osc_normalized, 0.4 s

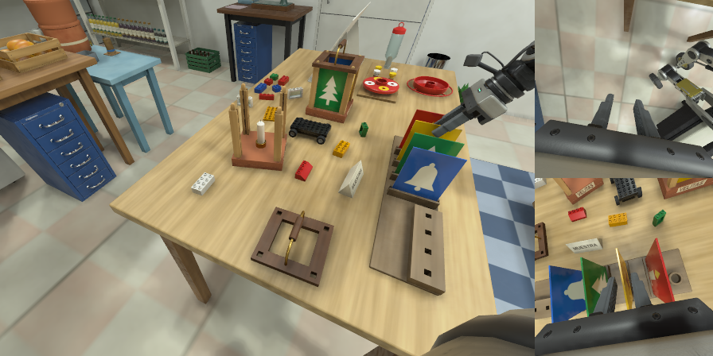R 451 -608 927, 33 38 -86, 69 -72 -5, 25. L 370 351 1002, 0 0 -100, -78 -63 0, 36. Base. Head -20 45. Camera 117 -28 1263, 66 -24 -71, -34 -94 0

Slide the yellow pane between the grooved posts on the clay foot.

[0.022, 0.031, -0.061, 0.000, 0.000, 0.000, 0.54, 0.000, 0.000, 0.000, 0.000, 0.000, 0.000, 0.35, 0.000, 0.000, 0.000, 0.000, 0.000]
